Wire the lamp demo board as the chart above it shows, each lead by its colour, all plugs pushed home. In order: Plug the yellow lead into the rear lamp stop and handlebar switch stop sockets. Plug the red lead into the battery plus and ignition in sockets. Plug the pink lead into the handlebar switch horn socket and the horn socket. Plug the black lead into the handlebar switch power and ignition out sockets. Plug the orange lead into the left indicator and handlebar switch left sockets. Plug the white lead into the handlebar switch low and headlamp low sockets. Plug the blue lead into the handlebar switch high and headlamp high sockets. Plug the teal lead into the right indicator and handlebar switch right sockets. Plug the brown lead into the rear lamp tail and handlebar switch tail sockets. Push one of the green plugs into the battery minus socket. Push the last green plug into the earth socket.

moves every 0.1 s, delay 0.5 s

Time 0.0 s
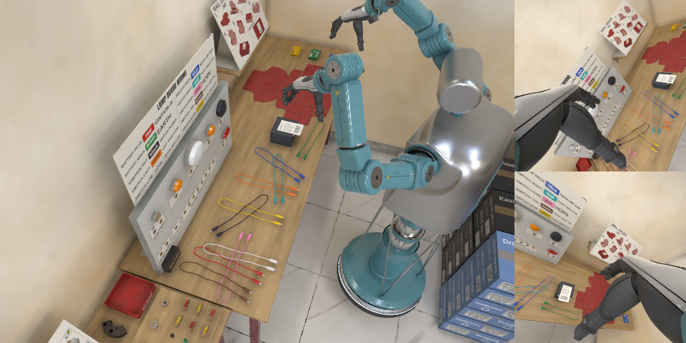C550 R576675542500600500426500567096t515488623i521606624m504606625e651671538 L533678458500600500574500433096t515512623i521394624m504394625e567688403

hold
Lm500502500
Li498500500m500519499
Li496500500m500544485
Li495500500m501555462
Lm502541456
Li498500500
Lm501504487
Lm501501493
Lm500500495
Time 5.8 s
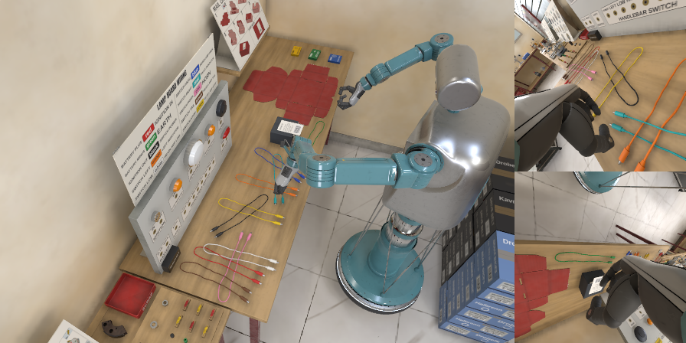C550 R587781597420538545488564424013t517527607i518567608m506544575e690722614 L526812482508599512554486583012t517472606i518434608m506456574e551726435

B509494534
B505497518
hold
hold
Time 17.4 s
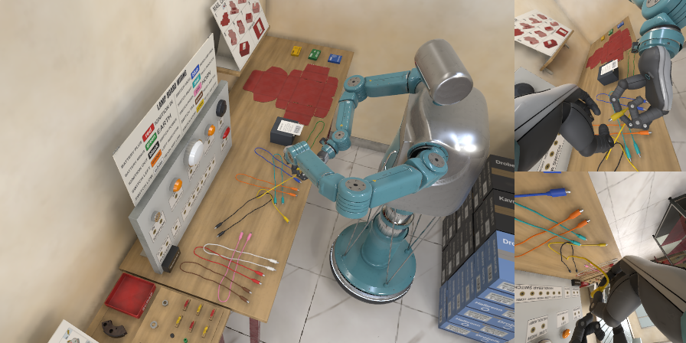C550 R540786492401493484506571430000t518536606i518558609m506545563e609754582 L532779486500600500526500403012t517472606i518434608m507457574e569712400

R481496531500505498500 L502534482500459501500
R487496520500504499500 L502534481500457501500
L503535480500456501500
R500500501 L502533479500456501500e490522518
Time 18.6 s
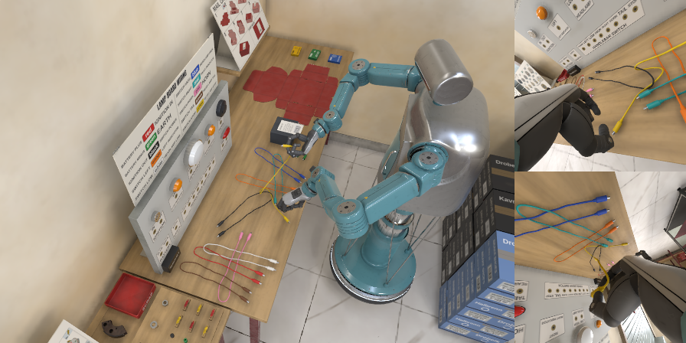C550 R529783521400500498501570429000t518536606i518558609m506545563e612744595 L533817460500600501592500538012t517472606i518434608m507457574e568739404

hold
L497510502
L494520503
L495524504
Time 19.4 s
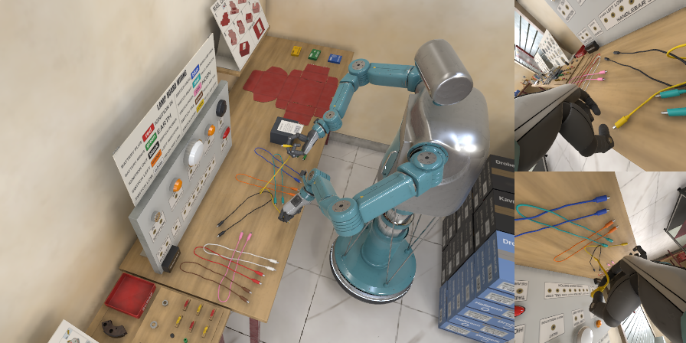C550 R529783520400500498501570429000t518536606i518558609m506545563e612744595 L533824457500600500582500557012t517472606i518434608m507457574e567744408

hold
hold
hold
Lt500501501i499500501
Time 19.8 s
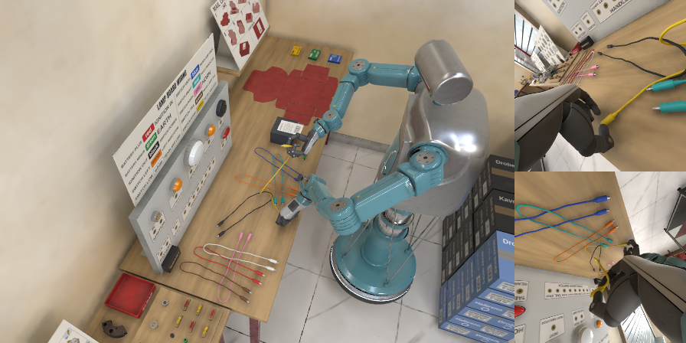C550 R529783520400500498501570429000t518536606i518558609m506545563e612744595 L531834458500600500582500557012t517472606i518434608m507457574e567749411

hold
Lt501499501i500501501
Lt500496500i500504501
Rt501517490i505481486
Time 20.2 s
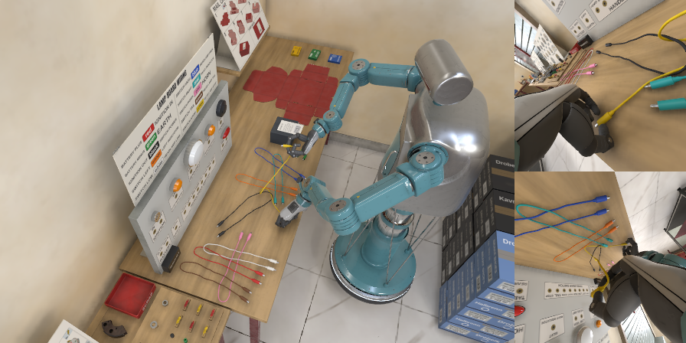C550 R529783520400500498501570429000t518536606i518558609m506545563e612744595 L531834458500600500582500557012t517472606i518434607m507457574e567749411

Lt500496500i500505500
Li500505500
hold
Lt500498500i500504501
Lt500498500i500504501
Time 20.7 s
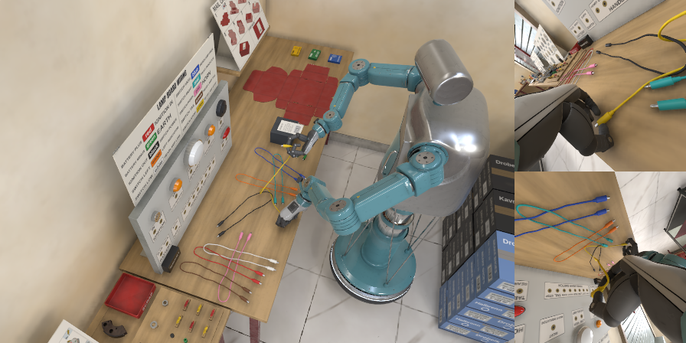C550 R529783520400500498501570429000t518536606i518558609m506545563e612744595 L531834458500600500582500557008t517469606i518437607m507457574e567749411

Lt500497500i500504501
Lt501498498i501503498
Lt502492495i502508495m500500497
Lt502486492i503513492
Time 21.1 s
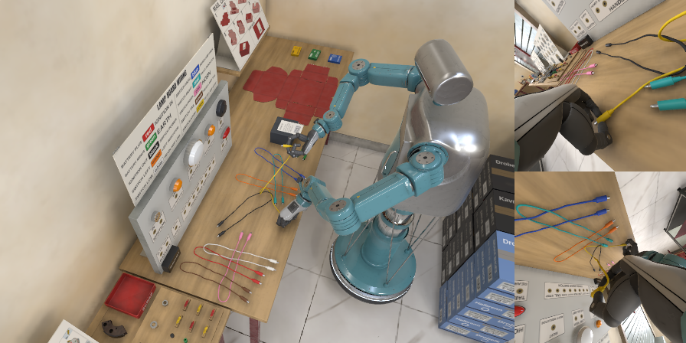C550 R529783520400500498501570429000t518536606i518558609m506545563e612744595 L531834458500600500582500557003t517467606i518441607m507457574e567749411

L501501500i502512493m500500497
L501494500t501486493i502513493m500500497e498494500
L500485500i503513493m500500497e498489497
L500472502500502500500m500500497e498484493
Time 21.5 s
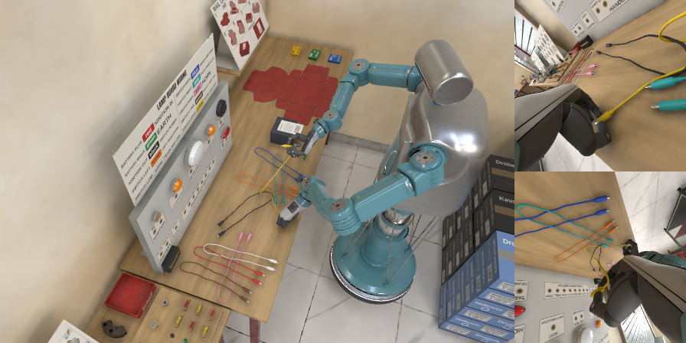C550 R529783520400500498501570429000t518536606i518558609m506545563e612744595 L531834458500600500582500557000t518466606i519443607m507457573e567749411

L500463506500506500500m500500497
R503497509 L500457517500515500500
R507494521500502500500 L501455530500525499500t503487493m500500497
R511491535500504500500 L503458541499532499500e494477503
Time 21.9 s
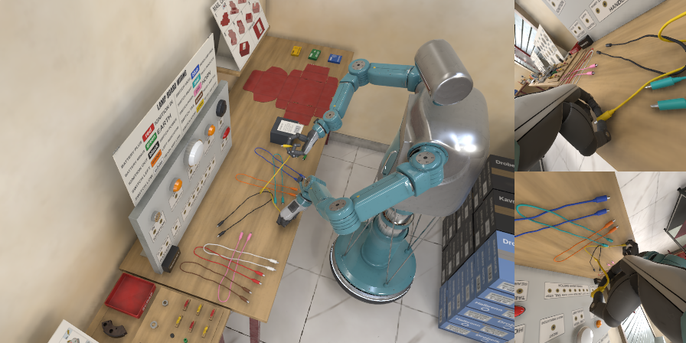C550 R529783520400500498501570429000t518536606i518558609m506545563e612744595 L531832458500600500582500557000t517464605i520444607m507457569e567747410

R513488543500505500500t501516490i504481486 L503463549500536500500e492478510
R515486549500506499500t500512493i503485489m500501499 L503465553500537500500m500499498e492480512
R516485552500506499500t500507496i503488492 L503466553500537500500e493482513
R516485551500506500500t500508496 L503466553500538500500e493480515
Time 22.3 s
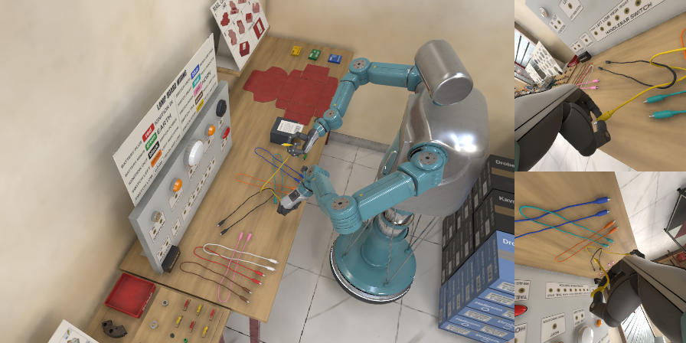C550 R530782525400500499501570429000t518536606i518558609m506545563e614743599 L531814465500600500593500538000t517464605i519444607m507457566e566738407

R515486549501506501500t501509495i500488492 L503466552501538499500e493478518
R512489542501505500500t502511495i499488492 L503466552501538499500
R509491533500503500500t503512494m500499501 L503467551501538500500
R506494519500502500500t504514493i497486491 L503470547501537500500
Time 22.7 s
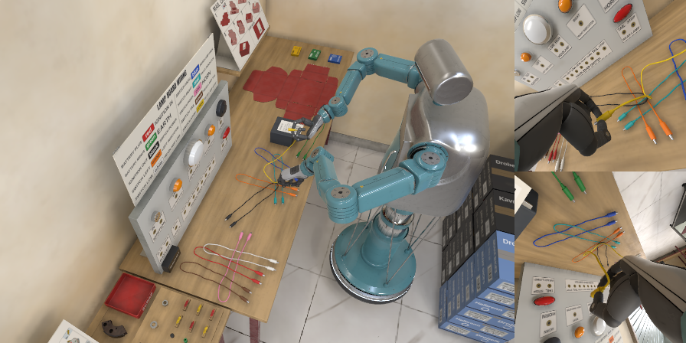C550 R537776545400501507496570429001t516536606i521557608m506546562e626737612 L532798487500600499599500484000t518464605i519444607m507456563e562729412

Ri504485490 L503474541500534500500
R500500501 L501479532501526500500
R499500500 L501485523501518500500
L501491513501510500500
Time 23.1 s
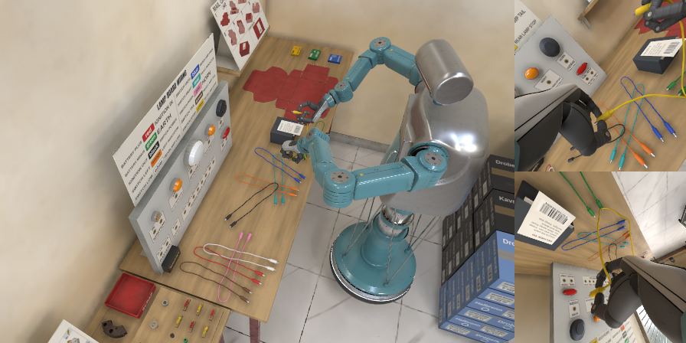C550 R542771564401500514490571430001t515535606i518557608m506546562e639731621 L534784509500600499574499433000t518464605i519444607m507456563e559720421

hold
hold
hold
hold
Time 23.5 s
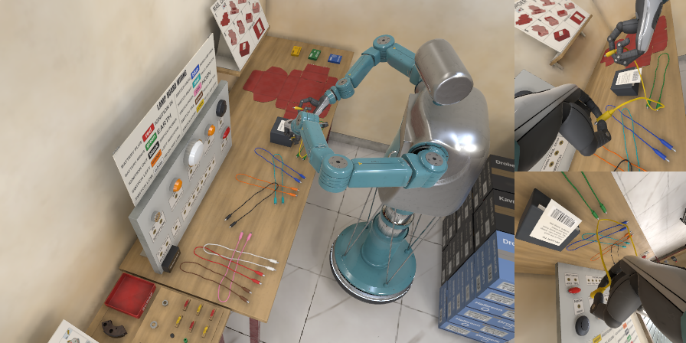C550 R543770566401500515490571430000t516535606i518557608m506545563e641731622 L535775524500600500542500409000t518464605i519444607m507456563e558717431

hold
hold
B500501500
B505506500
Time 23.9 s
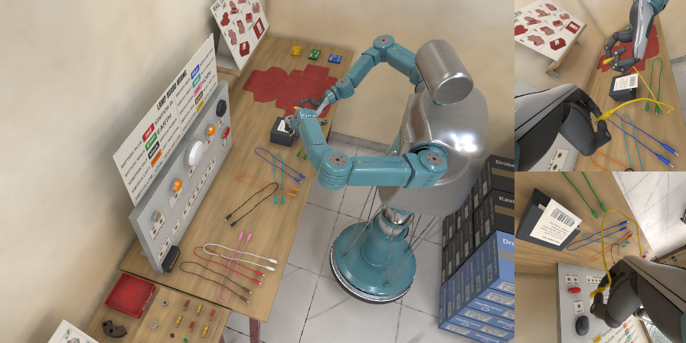C550 R543770566401500515490571430000t516535606i518557608m506545563e641731622 L535774525500600500539500408000t518464605i519444607m507456563e558717431

B514516500
Li503514491m500499500 B523526500
B530535500
B535541500
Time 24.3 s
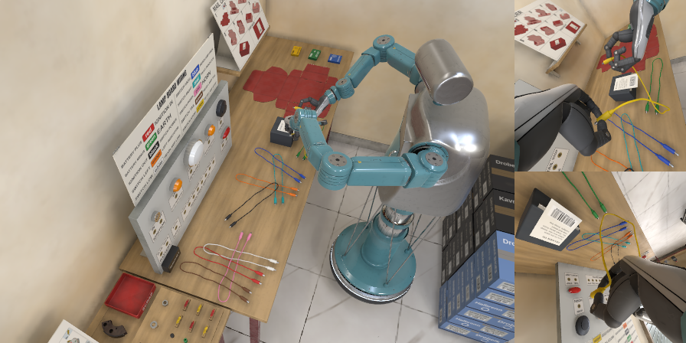C550 R543770566401500515490571430000t516535606i518557608m506545563e641731622 L535774525500600500540500408000t518464605i519444607m507456563e558717431

B537544500
B537543500
B534540500
B529534500
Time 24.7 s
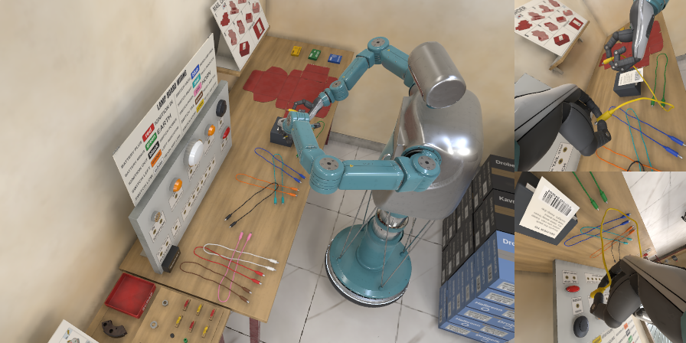C550 R531770559401500515490571430000t516535606i518557608m506545563e628731615 L523774518500600500540500408000t518464605i519444607m507455563e546717424

B522525500
B513515500
Rt504515492
hold
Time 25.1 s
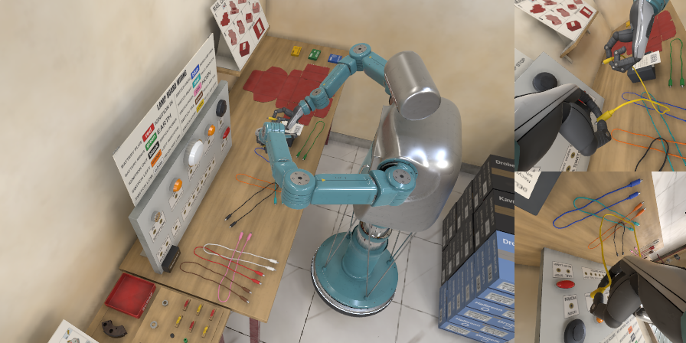C550 R508770545401500515490571430000t516535606i518557608m506545563e607731602 L501774504500600500540500408000t518464605i519444607m507455563e524717411

hold
hold
hold
hold
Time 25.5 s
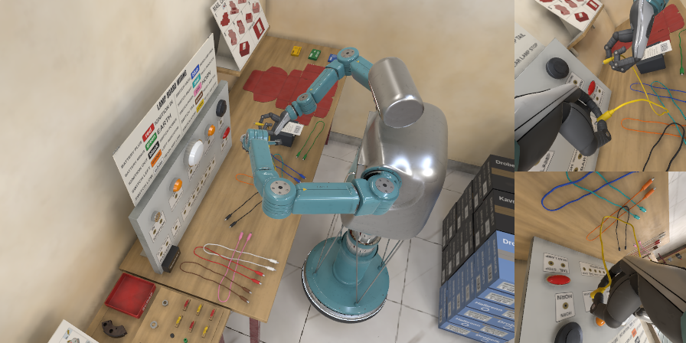C550 R499770540401500515490571430000t516535606i518557608m506545563e598731597 L492774499501600500540500408000t518464605i519444607m507455563e515717406

Rt502514492i503486491
Rt501510495i502489494m500501499
Rt501509496i502491495
hold
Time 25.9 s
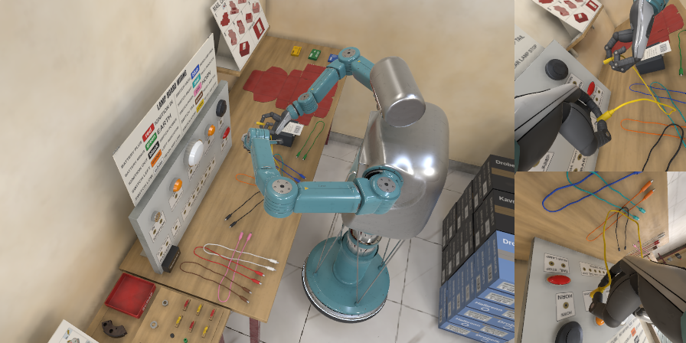C550 R500770540401500515490571430000t518535606i518557608m506545563e598731597 L493774500500600500540500408000t518464605i519444607m507455563e516717406

hold
hold
R499502500 L500502500
R494513502500502500500 L498514501
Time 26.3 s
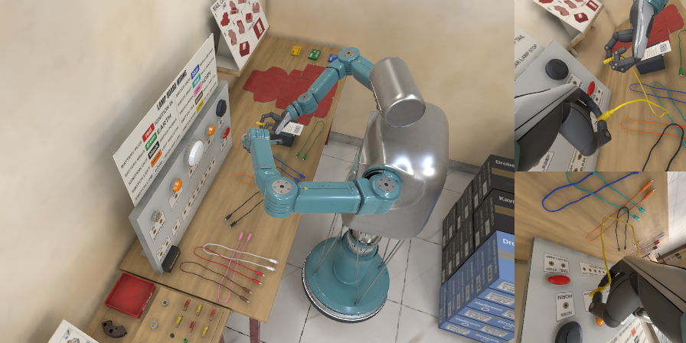C550 R500770540401500515490571430001t518535606i518557608m506546562e598731597 L493774500500600500540500408000t518464605i519444607m507455563e515717406

R487527505500504499500 L496528503
R481541508500505499500 L495540504
R476549509499506499500t501510495i502490493m500499501 L494544504
R474553510499507498500t501511495i502489493 L495538503500501501500t502487494e500518508
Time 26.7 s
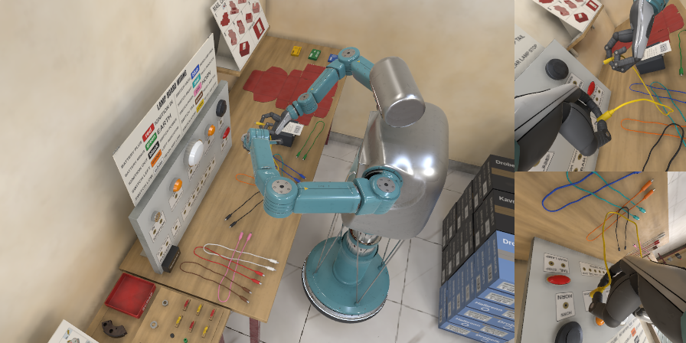C550 R500770540401500515490571430001t518535606i519557608m506546562e598731597 L493774500500600500540500408000t518464605i519444607m507455563e515717406

R471553511499507498500t501513493i502487491 L496528502
R466545513500506499500t502515492i500485490 L499515501
R463534514500505499500t502517491i500484489 L500505500
R467518512t503518489i504482488
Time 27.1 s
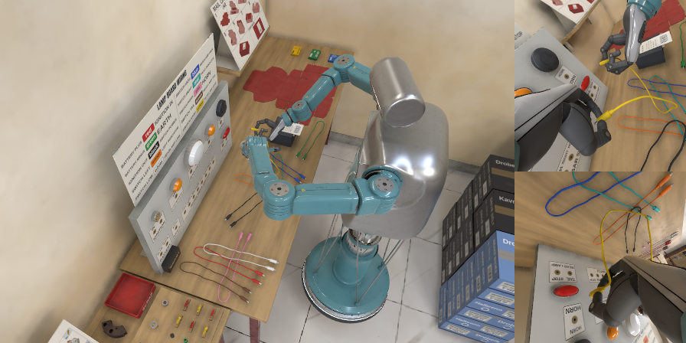C550 R492786544402502522486571431001t518535606i520557608m506545562e593742592 L491789501501600500540500408000t518464605i519444607m507455563e515726409

R474507509t503519488i504482487 L500500500
R485501505500501500500i504481487
hold
Rt502518490i504483488
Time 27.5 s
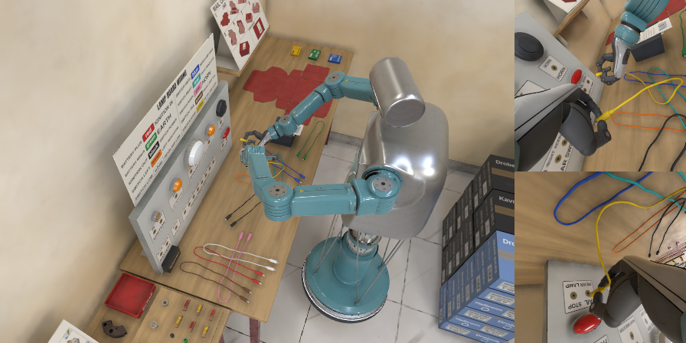C550 R478805550405504531481571432000t518535606i519557608m506545563e584754581 L490797502500600500539500408000t518464606i519444607m507455563e515729411

Rt501514493i503486491m500501499
Rt500510495i502490494
R499500501t500509495i502491494
R496500502500499499500
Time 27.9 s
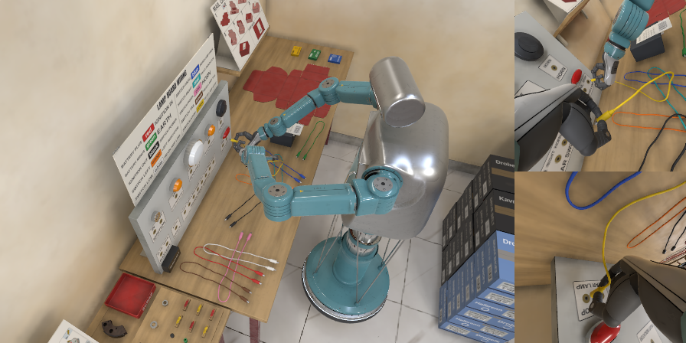C550 R471807552405504532480571432000t519535606i518557608m506545563e580755576 L490797502500600500539500408000t518464606i519444607m507455563e515729411

R493500502
R493500502
R495500501
R496500501
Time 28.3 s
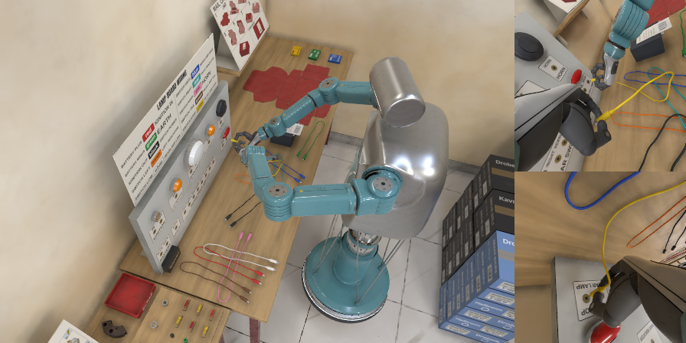C550 R471807552405504532480571432001t518535606i518557608m506546562e580755576 L490797502500600500539500408000t518464606i519444607m507455563e515730411

R496500502
R496500502
R495500503
R495500503t501510495i502489494m500499501
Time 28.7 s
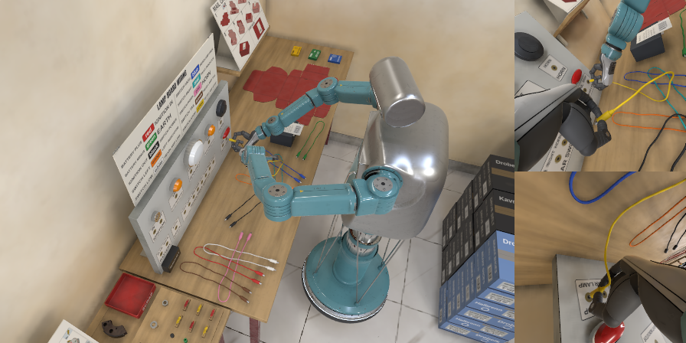C550 R468807553405505531481571432001t518535606i519557608m506546562e577753575 L490797502500600500539500408000t518464606i519444607m507455563e515729411

R494500503t501512494i502488493
R493500504t502514493i503486492
R493500504500500500500t502516492i502484490
R492499505t503518490i500482488
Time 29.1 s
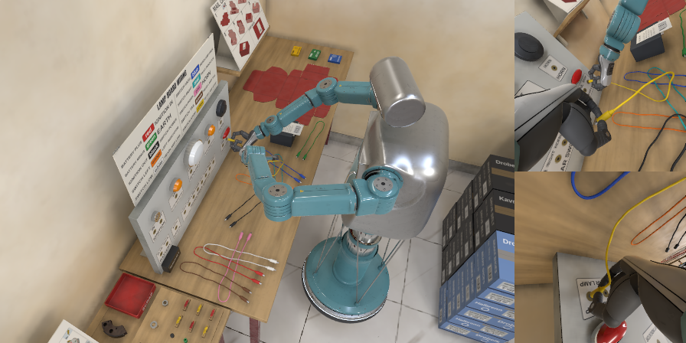C550 R467808553405505531481571432001t518535606i519557608m506546562e576753574 L490797502499600500539500408000t518464606i519444607m507455563e515729411

R491498504t504519489i503481487
R490498505t503519490
R490499505500500500500i504482488
Rt502520489
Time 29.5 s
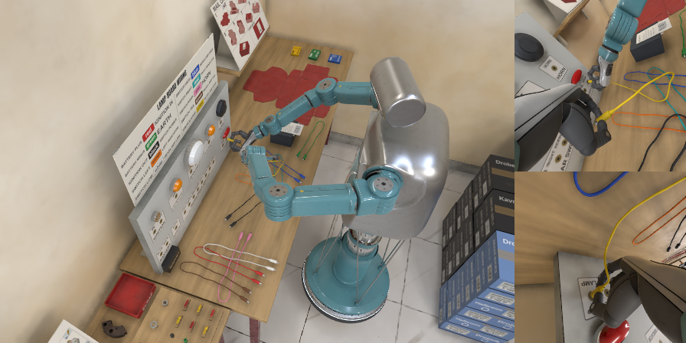C550 R466808554405505531482571432001t517535605i520557608m506545563e576753573 L490797502499600500539500408000t518464606i519444607m507455563e515729411

hold
hold
R496500503
R498500502
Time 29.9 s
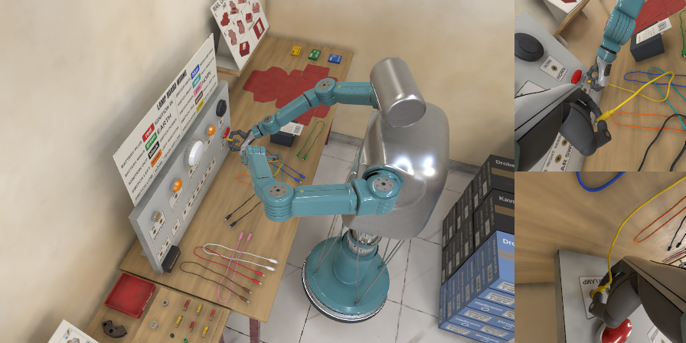C550 R465808554405505530482571432001t518535605i519557607m506545563e574753572 L490797501499600500539500408000t518464606i519444607m507455563e515729411

R500500501
R500500500
R500500500
hold
Rt501516491i503484491m500501499
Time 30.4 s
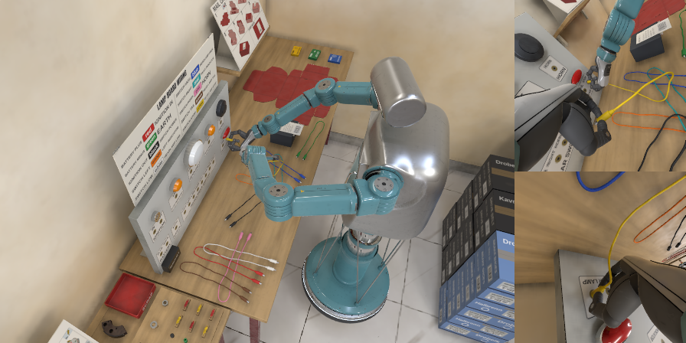C550 R465808554405505530482571432001t518535606i519557607m506545563e575753572 L490797502499600500539500408000t518464606i519444607m507455563e515730411

Rt501512493i503488493
Rt500507496i501492496
Rt501503499i501497499m500499500
R500500500t500499500i500501500m500499501
Rt500499500
Rt500498500i500502500
Rt500498500i500502500
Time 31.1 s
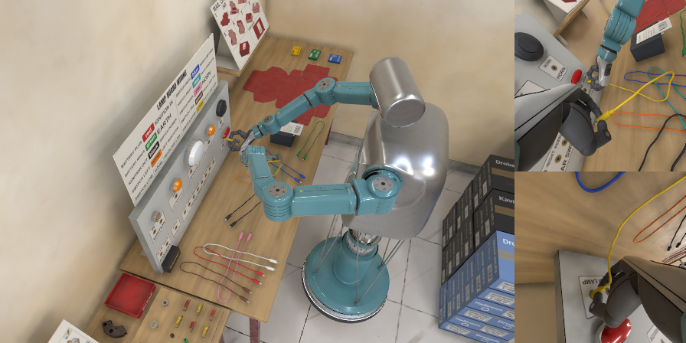C550 R465807554405505531482571432001t518535606i518557608m506545562e575753572 L490797502500600500539500408000t518464606i519444607m507455563e515729411

Rt500494500i499507499m500500502
Rt500493500i499508499m500499506
Rt500496500 Lt501488494i503514490
Rm500500506
Rm500500506
hold
R502499498t499500500m500500503
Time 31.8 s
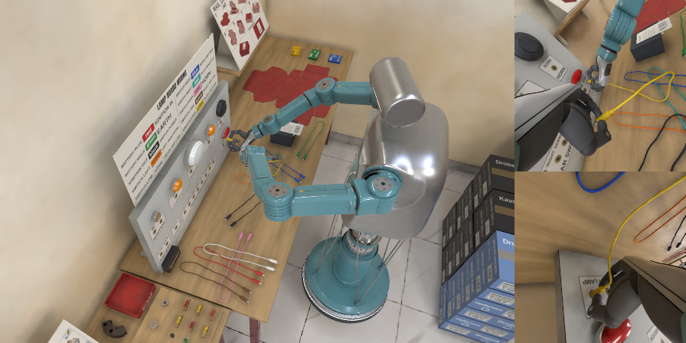C550 R465807554405505531482571432011t518528606i518564607m506544565e575753572 L490797502500600500539500408000t518464606i519444607m507455563e515729411

R512495491
R522489484m500500501
R533481477
R541474474500498500500
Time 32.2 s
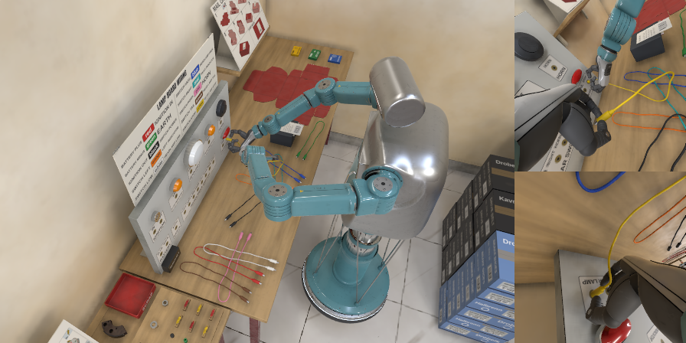C550 R465807554405505531482571432013t518527606i517567607m506544573e575753572 L490797502500600500539500408000t518464606i519444607m507455563e515729411

R545468474500495501500i500499500
R544465473500493501500 L500499498
R537469462500491501500 L500497486500502500500
R527476450500490501500 L501493472500504500500
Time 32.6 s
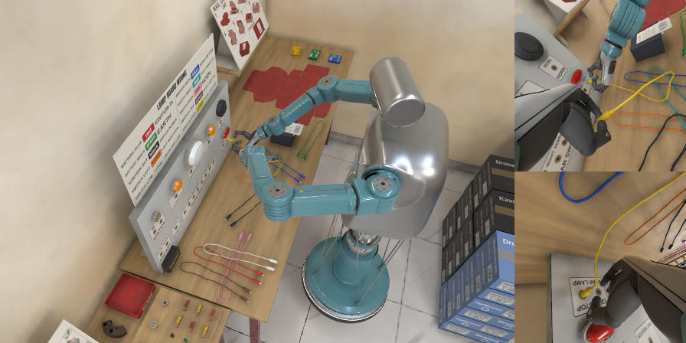C550 R474803548405505531482571432013t517527606i517567607m506544574e580751579 L490797502500600500539500408000t518464606i519444607m507455563e515730411

R518483442500489501500e484495490 L502490457500506499500
R513488438500488501500e477498483 L503487448500508499500
R511491437500489502500e475502478 L503487446500509500500
R510492437500489502500e474503474 L504488450500509500500
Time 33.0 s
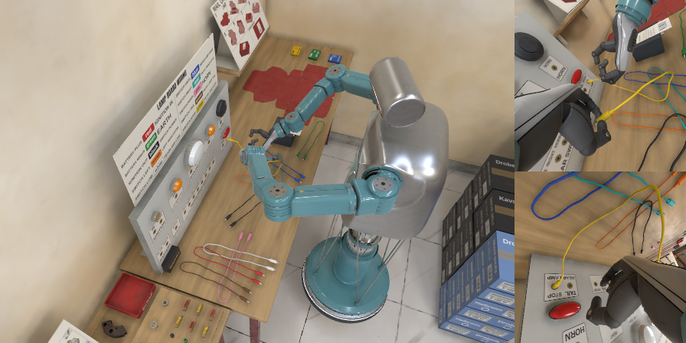C550 R492789534402504521488570430013t517527606i517566607m506544574e587744588 L490797499499600500538500407000t518464606i519444607m507455563e515729409

R510491437500489501500e474502471 L503490460499507499500
R510491438500489501500 L502493471499506499500
R510492443500489501500 L501496485
R509493449500490501500
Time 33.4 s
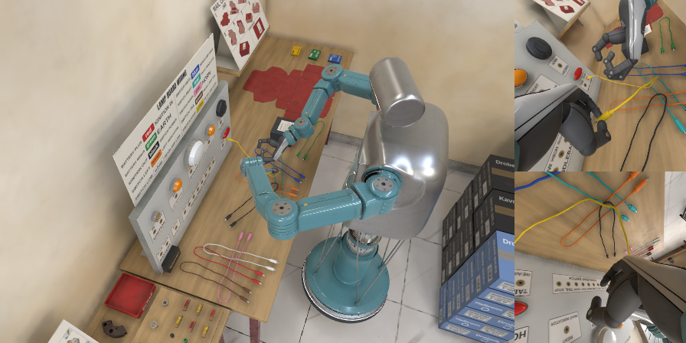C550 R499783508400502505498571429013t517527606i517566607m506544574e579744581 L491791479499600500528501404000t518464606i519444607m507455563e519726389

R506494461500492501500 L500500500
R504496473500495500500
R503498486500497500500
hold
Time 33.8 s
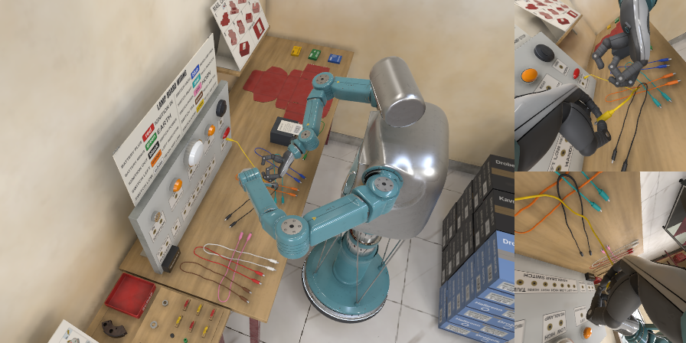C550 R503780480401501489508571430013t517527606i517566607m506544574e568745568 L492788466500600500519500402000t518464606i519444607m507455563e524725378

R500500500
hold
hold
R492508498499502501500
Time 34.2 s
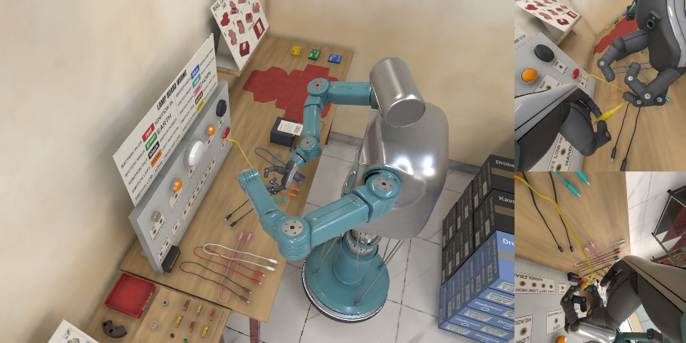C550 R505778467402500481514571431013t517527606i517566607m506544574e564745560 L492788466500600500519500402000t518464606i519444607m507455563e524725378

R484515496499503503500
R480517495499503504500
R480515496499503504500
R482510497500502503500
R486505498
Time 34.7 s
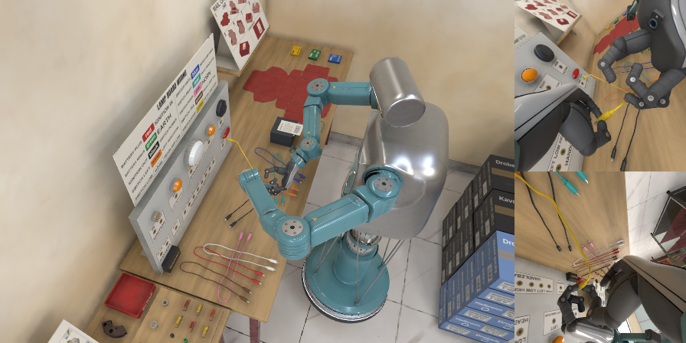C550 R505778467402499481513571431013t517527606i517566607m506544574e564746559 L492788466500600500520500402000t518464606i519444607m507455563e524725378

R492501499
hold
hold
hold
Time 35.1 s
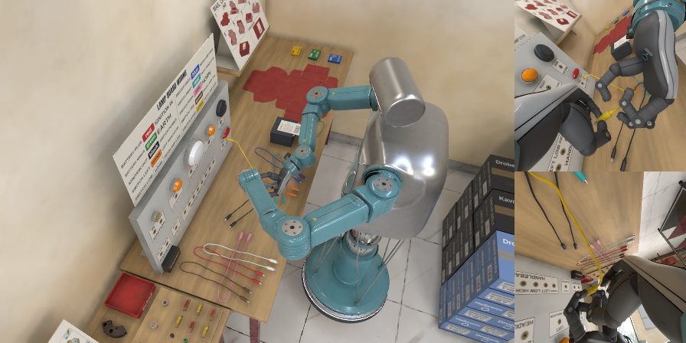C550 R496785466401494485506570429013t517527606i517566607m506544574e564753554 L492788466500600500520500402000t518464606i519444607m507455563e524725378

Rt501505500i501495500
hold
hold
Rt500502500i500495500
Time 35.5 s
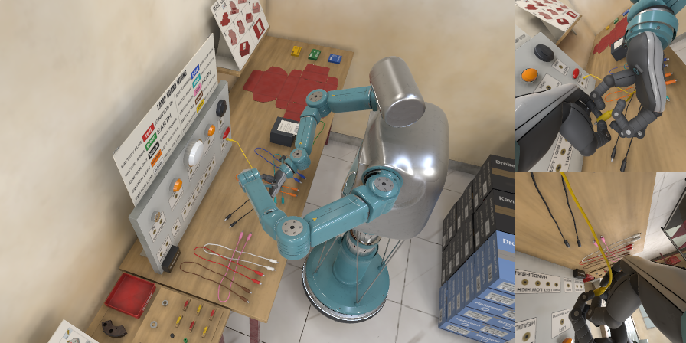C550 R494785465401493485506571429013t517527606i517566607m506544574e563752553 L492788466500600500519500402000t518464606i519444607m507455563e524725378

hold
Rt500502500i500495500
Rt500503500i501495500
Rt500503500i500501500
Rt500502498i500497498
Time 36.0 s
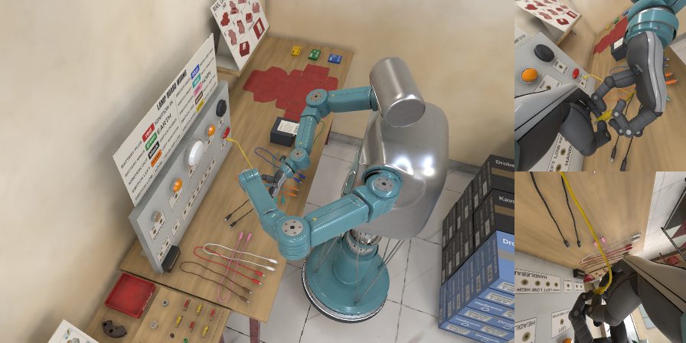C550 R494785465401493485506571429006t518532606i518562607m506544574e563752553 L492788466500600500520500402000t518464606i519444607m507455563e524725378

Rt501509495i502490494m500500497
Rt502515490i504483489
Rt502517490i504483489m500500497
Rt502516491m500500497
